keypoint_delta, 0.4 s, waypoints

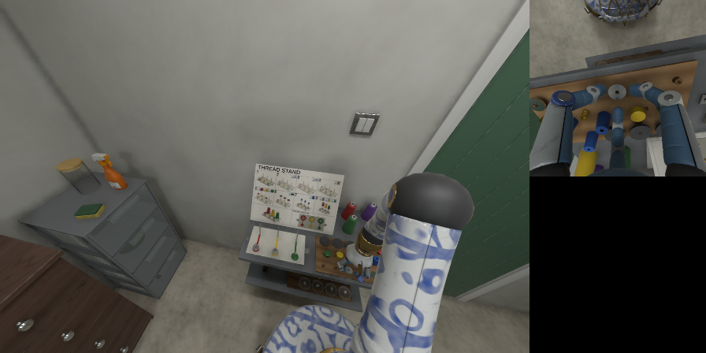R 345 743 308, 0 100 -1, -61 0 79, 38, tips 0 -27 147, 23 13 146, -23 14 146. Base. Camera 784, 0 65 76, 100 0 0

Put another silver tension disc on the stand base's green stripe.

R500519500498500504503500496t500500500i499500500m500500500 B500500500
